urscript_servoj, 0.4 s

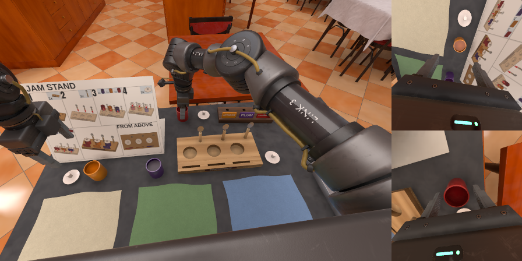R joints 95 -13 -130 41 -59 36 64, 651 -10 53, 0 9 -100, 100 -2 0, 74. L joints 136 48 -128 136 -68 19 -100, 390 321 212, 1 0 -100, 100 -3 1, 80. Torso joints 657. Base. Head -7 53. Camera 124 -9 585, 60 -7 -80, -12 -99 0
servoj([1.6547, -0.2262, -2.2680, 0.7091, -1.0264, 0.6201, 1.1197]) # right
rq_move(83) # right
servoj([2.3672, 0.8302, -2.2288, 2.3669, -1.1837, 0.3303, -1.7380]) # left
rq_move(70) # left
set_torso([0.657])
set_base([0.000, 0.000, 0.0000])
set_head([-0.1208, 0.9192])

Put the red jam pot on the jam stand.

servoj([1.6545, -0.2295, -2.2716, 0.7032, -1.0267, 0.6254, 1.1183]) # right
rq_move(106) # right
set_base([0.000, 0.000, -0.0003])
